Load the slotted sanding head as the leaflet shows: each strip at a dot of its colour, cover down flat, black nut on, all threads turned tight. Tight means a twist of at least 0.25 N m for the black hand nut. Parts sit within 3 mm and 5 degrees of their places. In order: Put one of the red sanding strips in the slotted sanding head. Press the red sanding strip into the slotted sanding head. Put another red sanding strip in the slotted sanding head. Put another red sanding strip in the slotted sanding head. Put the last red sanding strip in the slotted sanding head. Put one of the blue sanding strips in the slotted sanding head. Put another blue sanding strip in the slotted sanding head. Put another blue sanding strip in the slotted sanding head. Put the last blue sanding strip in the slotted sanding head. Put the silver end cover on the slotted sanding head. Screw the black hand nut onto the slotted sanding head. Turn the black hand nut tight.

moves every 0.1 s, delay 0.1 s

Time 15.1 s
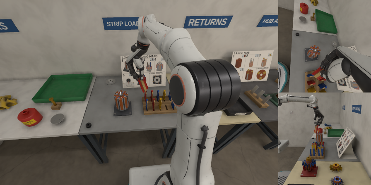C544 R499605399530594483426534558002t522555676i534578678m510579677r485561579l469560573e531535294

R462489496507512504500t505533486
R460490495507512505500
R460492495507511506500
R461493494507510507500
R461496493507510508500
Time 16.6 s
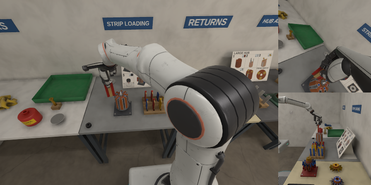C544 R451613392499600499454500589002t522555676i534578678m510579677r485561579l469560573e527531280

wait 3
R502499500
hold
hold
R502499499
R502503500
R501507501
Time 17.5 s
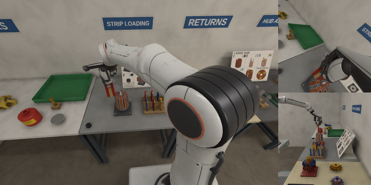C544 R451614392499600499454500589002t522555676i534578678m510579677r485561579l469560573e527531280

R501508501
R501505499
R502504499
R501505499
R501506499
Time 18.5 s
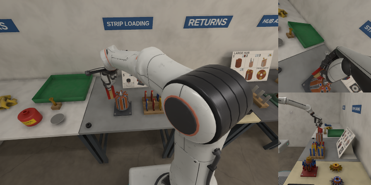C544 R451620393499600499454500589002t522555676i534578678m509579677r485561579l469560573e526532282

R504512496503502502500
R504521496503502502500
R502526498
R501531499
R501532500500499500500
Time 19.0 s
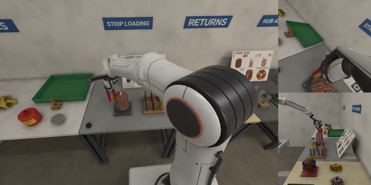C544 R452628392497600503456496590002t522555676i534578678m508579677r485561579l469560573e526532281

R502530499
R502525499
R502518499t506533486i496482492m499484492
R502512499
R502506499
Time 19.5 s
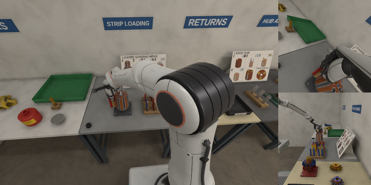C544 R452644392497600502455497589002t522555676i534578678m508579677r485561579l469560573e523533286

R501504499
hold
hold
Rt504525490i496486494m500488494
R502499500t501509497i499495498m500496498
R502498500t500499500i500501500m500501500
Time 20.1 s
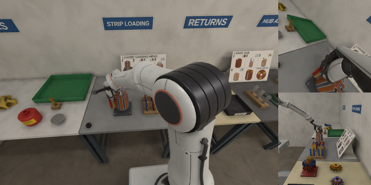C544 R452646392497600503455496589002t522555676i534578678m508579677r485561579l469560573e523534287

R501496499t500499500m499501500
R501494499t500499500i500502500m499502500
R501492499t500499500i500502500m500502500
Rt500496500i500505500m500504500r500499502l500499502
Rt500496500m501505500r500500505l500500504
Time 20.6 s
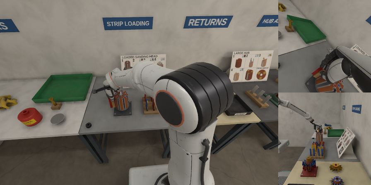C544 R452644392497600503455496589008t522552676i535581678m508582678r485561579l469560573e523533286

Ri499503500r500497508l501498505
Rm501501500r500499504l502497508
R501497500r501496506l502497505
R501488500r500498507l501498504
R503478500500499500500r500498505l500500503
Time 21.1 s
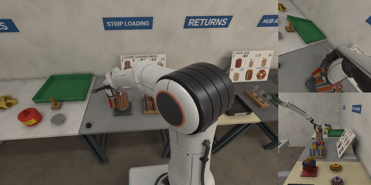C544 R452643392497600502455496589016t522548676i534585678m509586678r486558587l470556581e523533286

R507469501500494500500r500500503l500500503
R511466502500490500500r500501501
R518471505499487500500
R526479508499486500500
R532486510499486500500
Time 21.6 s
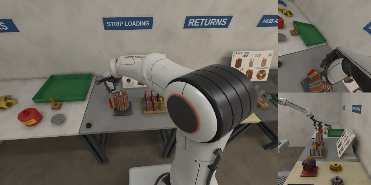C544 R456629394498600502444497583016t522548676i534585678m509586678r486557593l469556585e528532282

R535493511499485500500
R538499511499484500500
R540504513499483500500
R543509513499482500500
R543512513499482500500
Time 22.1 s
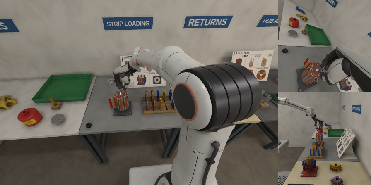C544 R475626400498600501422498563016t522548676i534585678m509586678r486557593l469556585e532532287

R544512513500482499500
R544512513500482499500
R544513513499481499500
R543514513499481499500
R544514513499482499500
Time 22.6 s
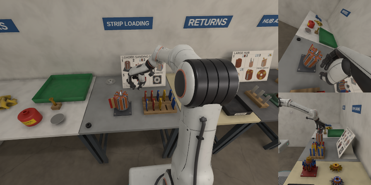C544 R498632407499600501405498532016t522548676i534585678m509586678r486557593l469556585e536538302

R543514513499482499500
R542515513499482498500
R539517512499484498500
R535517510499487499500
R524517506499493499500
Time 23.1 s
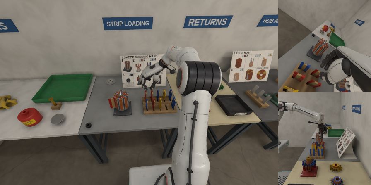C544 R521640415499600501400499498016t522548676i534585678m509586678r486557593l469556585e544550320

R512517502
R503511499499499498500
R501504499
hold
hold
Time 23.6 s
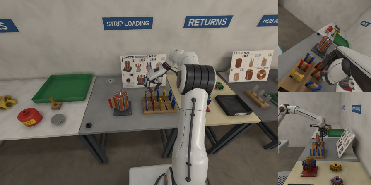C544 R527647417500600500400500491016t522548676i534585678m509585678r486557593l469556585e546555326

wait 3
R499499499
hold
R499499498
hold
hold
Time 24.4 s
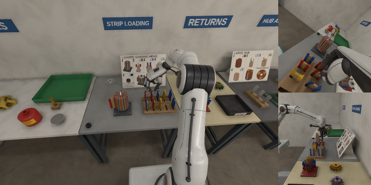C544 R527647416501600500400501491016t522548676i534585678m509585678r486557593l469556585e546555326

R500506500
R499512500
R499517499
R500516499
R501513499
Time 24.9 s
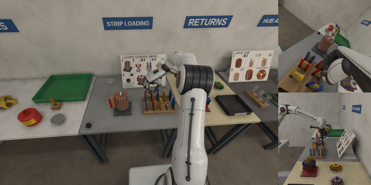C544 R527652417501600500400501491016t522548676i534585678m509585678r486557593l469556585e546557327

R501509499
R500504499
hold
hold
R500499499t500502500i500497500m500498500
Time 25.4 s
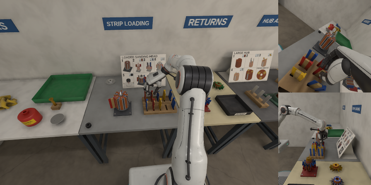C544 R527656417501600500400501491016t522548676i534585678m509585678r486557593l469556585e546558328

R500500499t500504500i500495500m500495500
Ri500495500
Rt500504500i500495500m500495500
Rt500504500i500495500m500495500
Rt500499500i500499500m500495500
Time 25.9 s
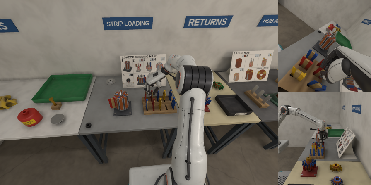C544 R527657417501600500400501491007t522552677i534579678m509580678r486557593l469556585e546558328

Rt500507497i499496498m500497498l501500499
R500497499t502521492i498490496m499493495r500500496l501500497
R500487499t503534487i497485494m499488493l501501496
R500476499501502500500t504534486i496484493m499485492r500500496
R501470499500506500500i496483493r500500496l501501496
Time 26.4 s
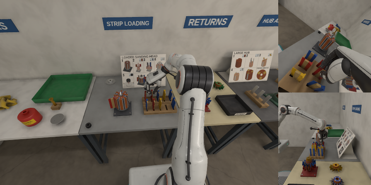C544 R526653417501600500400501492003t522554676i534578678m509578677r486557590l470556581e546557327

R501470499500511500500r500500496
R500473499500515500500r500501496l500501497
R500476499500518500500r500501496l500501497
R499478499500519500500
R499479499500518500500r500501496l500501497
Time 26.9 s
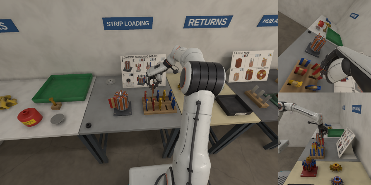C544 R527639417501600500402501518002t522554676i534577678m510578677r486558584l470558576e546549319

R498479499501518500500
R497479499501518500500r499501497l500501497
R494478498501519500500
R493479499501518500500r499502499
R491480499501518500500
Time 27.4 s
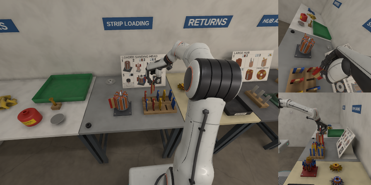C544 R524628417500600499414501551002t522554676i534577678m510578677r486559580l469559573e543540306

R490482499501518499500
R488482499501518499500
R486483498501518500500
R484485498500519500500
R483487498500518500500
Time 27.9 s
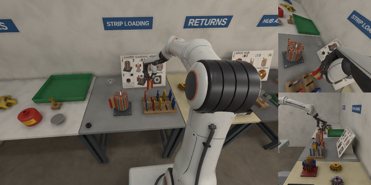C544 R518619417500600499436500577002t522554676i534577678m510578677r486560580l469559572e539535295

R482488499501518499500
R482489499501518499500
R481490499501519500500
R481492499501519500500
R480493499501518499500
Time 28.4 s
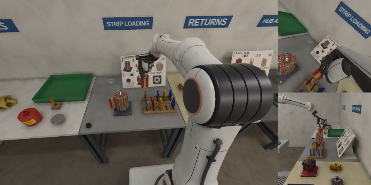C544 R508614417499600500468500595002t522554676i534577678m510578677r486560580l469559572e536532287

R480495499500518499500
R479496498500518500500
R479496498500518500500
R479497499500519499500
R480498499500519499500t505533486r500501499
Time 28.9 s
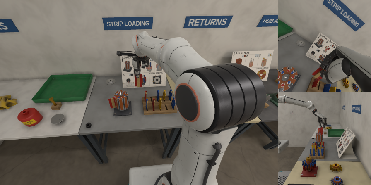C544 R497611416499600500502500600002t522554676i534577678m510578677r486560580l469559572e532532285

R480499499500519499500
R480498499500518500500
R480499499500518500500
R480499499500519499500
R479500498499519499500
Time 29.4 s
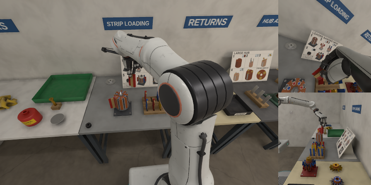C544 R485611416499600501537499593002t522554676i534577678m510578677r486561579l469559572e525534290

R480500498499518500500
R480500499499518500500
R481500499499518500500
R480500499499518500500
R480500498500518500500
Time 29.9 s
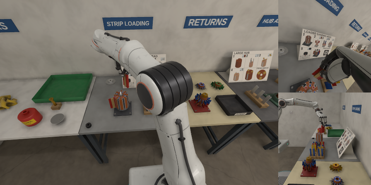C544 R474610416499600501567500574002t522554676i534577678m510578677r486561579l469559572e515540300

R480501498499518500500
R480502498499518500500
R477504499499516500500
R478506499499512500500
R486510498499507500500
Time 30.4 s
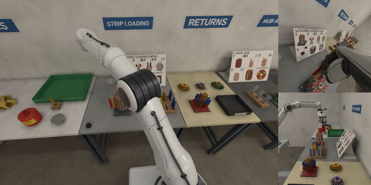C544 R462611416499600503587499549002t522554676i534577678m510578677r486561579l469559572e502552311

R495512498
R500508499
R501502499
hold
hold
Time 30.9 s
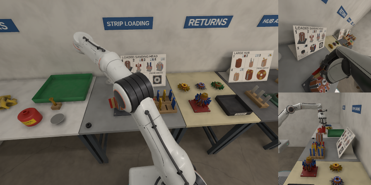C544 R459615416499600502589500546002t522554676i534577678m510578677r486561579l469559572e497558314

hold
hold
R502499499
R503499499
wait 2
Rt506532486
hold
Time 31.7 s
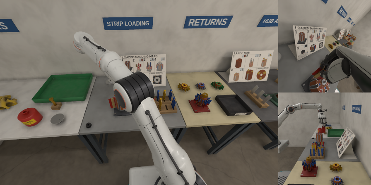C544 R460615416499600502589500546002t522554676i534577678m510578677r486561579l469559572e498557314

R502501500
R503503500
R504505500
R503506499
R502506499
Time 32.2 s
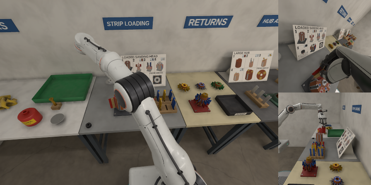C544 R460617416499600502589500546002t522554676i535578678m510578677r486561579l469559572e498557314

R501506499
R501504499
hold
hold
R500504496502501498500
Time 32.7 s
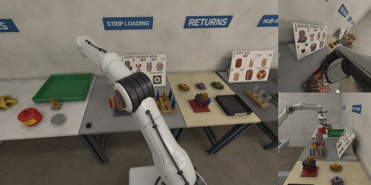C544 R460620416499600502589500546002t523554676i535578678m510578677r486561579l469559572e498557314

R498512495504501497500
R498520496503501498500
R500525497
R501530498
R501532499500499500500
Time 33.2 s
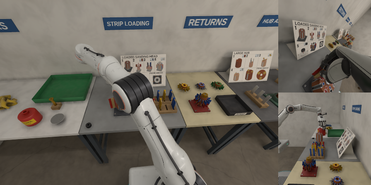C544 R460628416502600505589495544002t523554676i535578678m510578677r486561579l469559572e497557314

R501529499
R502524499
R502516499
R501512499
R501507499
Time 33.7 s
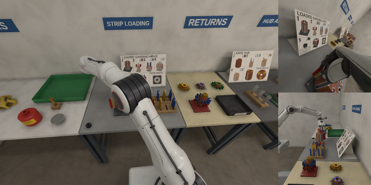C544 R460643415503600505589495545002t523554676i535578678m510578677r486561579l469559572e496559315

R501504499
hold
hold
R501499499t504524491i496487495m498488495
R501498499t501508497i499495498m499496498
R501497499t500499500i500501500m500501500
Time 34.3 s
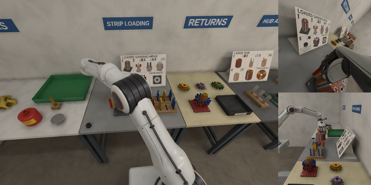C544 R460645415502600505589495545002t522554676i534578678m510578677r486561579l469559572e495559315

R501495499t500499500
R501493499t500499500i500502500m501502500
R501493499t500499500i500502500m500502500
R501495499t500497500i500504500m500504500
hold
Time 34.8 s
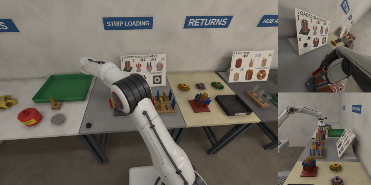C544 R460643415502600505589495545008t522551676i535580678m510581678r486561579l469559572e496559315

Ri500504500r500498503l500499502
Rm499501500r500497509l501497508
R501497500t500499500i499501500m499501500r500499507l501498505
R502490500r500499504l502497505
R504482499t499499501r500500503l501498504
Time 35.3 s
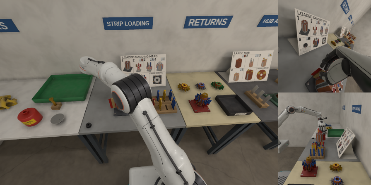C544 R460643415502600505589495545015t522549676i534585678m509585678r486558587l469557578e496559315

R512480498500504501500
R524484499499507501500r500500503
R536492500499510500500r500500503l500500502
R545498500499513500500r500500503
R549502499499515500500r500500503l500501502
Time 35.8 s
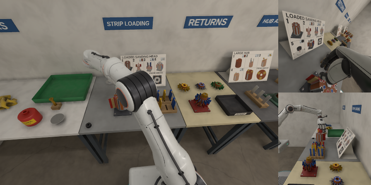C544 R469635416502600504593496537016t521548677i534585678m509585678r486558591l470555582e500555314

R550504499498515500500r500499502
R550506499498515500500
R550507499499515501500
R550508499499515500500
R548509499499514500500
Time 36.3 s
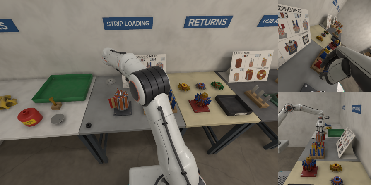C544 R495638416501600502600499510016t521548677i534585678m509585678r486557594l469555584e510553317

R541511499499512500500
R532511499499509500500
R518512499
R507512499
R501507499
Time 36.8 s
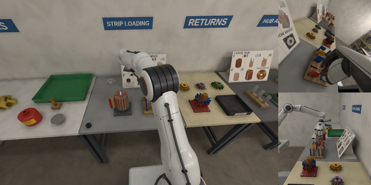C544 R514644416500600500600500491016t521548677i534585678m509585678r486557594l469555584e516553320

hold
hold
R501506498
R501512498
R501517499
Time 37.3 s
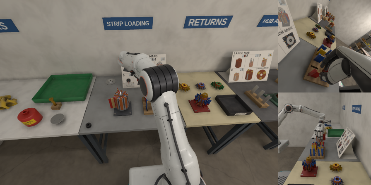C544 R514647416501600500600499491016t521548677i534585678m509585678r486557594l469555584e516554321

R501516499
R501513499
R500509499
hold
R501500499
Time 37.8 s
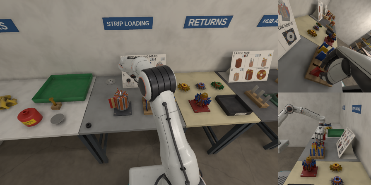C544 R514656415501600500600499491016t521548677i534585678m509585678r486557594l469555584e515556323

hold
hold
R501500499t500504500i500497500m500498500
Rt500506500i500495500m500495500
R501500499t500506500i500494500
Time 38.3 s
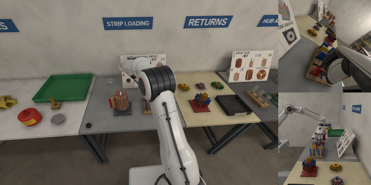C544 R514656415501600500600499491013t521550677i534583678m509584678r486557594l469555584e515556323

Rt500506500i500494500m500495500
Rt500506500i500494500m500495500
Rt500501499i500499499m500495500
R500498499t500500499m500495500
R500491499t501512496i499493498m499497498r500500498l501500499
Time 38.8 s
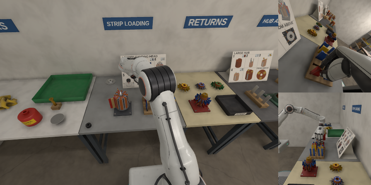C544 R514656415501600500600499491003t521553678i534579679m509577678r486557594l469555584e515556323

R500480499t502523493i498488497m499495496r500500496l501501496
R496469495t502523492m499495496r500500496
R490465490t502521493i497489496m500493496r500500496l501501496
R482463484t503521493i497488495m500492496r500500496l501501497
R476465479t503523492i496486495m499490496r500500496l501501497
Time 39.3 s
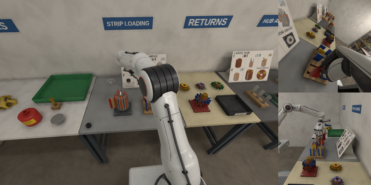C544 R511642413500600501600500491000t521556677i535578679m509577677r486557589l470557580e515552319

R473467477499498499500t503526490i496485494m499490495r500501496l500501497
R472468476499495499500m499489495r500501496l500501497
R470468475499492499500r500501496l500501497
R470469474499489498500r499501496l500501497
R470471474499487498500
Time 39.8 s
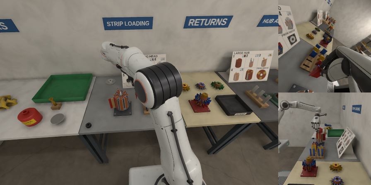C544 R495624400502600500600498501000t521556677i534578679m509576677r486558583l470558575e513545308

R470472474499487498500r499502498l500501498
R471475474499488498500
R472479476499489498500
R477489480500491499500t504526490r500502499
R483499484500494500500
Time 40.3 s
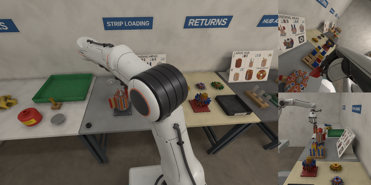C544 R479611387507600501597493523000t521556677i534578679m509576677r486560580l469560572e511540296

R491507491499497500500
R498511497
R501509499
hold
hold
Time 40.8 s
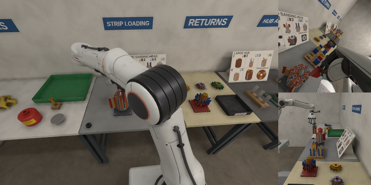C544 R476615384507600501596493527000t521556677i534578679m509576677r486561580l469560572e510539294

hold
R501501500
R501504501
R501506500
R501506499
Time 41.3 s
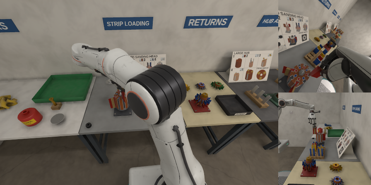C544 R475617384507600500596493527000t521556677i534578679m509576677r486561580l469560572e510539295

R501506499
R501506499
hold
hold
hold
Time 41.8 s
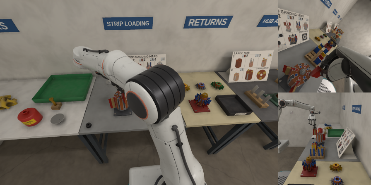C544 R475620384507600500596493527000t521556677i534578679m509576677r486561580l469560572e509540295

R502506497502500501500
R502513496503500501500
R502520497
R501526499
R501531499500501500500
